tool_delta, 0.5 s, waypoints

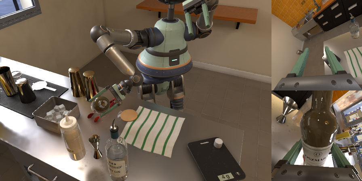R -195 669 742, -82 45 -34, -57 -69 46, 76. L 223 291 741, 1 47 -88, -78 56 28, 52. Camera 821, -1 61 79, 100 2 0

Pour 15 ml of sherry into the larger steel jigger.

R520437421525528511490 L500499499
